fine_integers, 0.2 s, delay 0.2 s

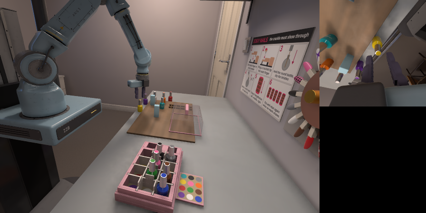R 382 287 90, 0 -1 -100, -71 -71 1, 27. Base. Camera 604 -494 342, -14 92 -36, 98 18 6
38166,28652,9011,28969,-11989,19,2735,0,0,0

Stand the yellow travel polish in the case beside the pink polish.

37899,28431,6704,28963,-11981,15,2735,2,-14,0
